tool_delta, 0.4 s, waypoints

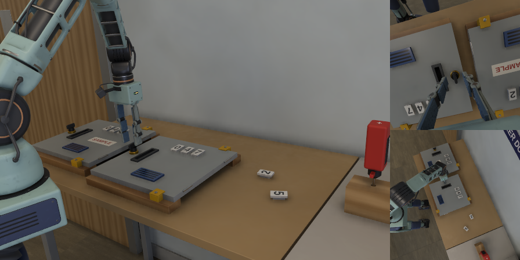R -240 437 1164, 0 100 0, -81 0 59, 45. Base. Camera 533, -3 34 94, 100 7 0

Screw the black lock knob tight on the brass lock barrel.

R540486433500500499500 B500500500
